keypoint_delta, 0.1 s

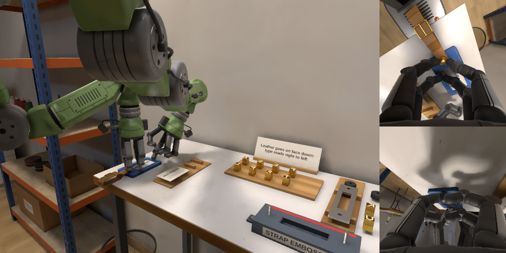R -122 314 771, -53 82 -22, 57 16 -80, 0, tips 0 0 147, 18 11 109, -18 11 108, -18 -11 109. L -174 307 692, 0 100 0, -39 0 92, 12, tips 19 15 146, 18 -14 146, -18 -6 143, -18 7 143. Base. Camera 336, 0 27 96, 100 1 0

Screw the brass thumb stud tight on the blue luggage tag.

R500510497501502499501501499t506496504i500500500m500500500r500500501 L500501499506501490495501511t500497499i500504499m500502499r500499500 B500500500
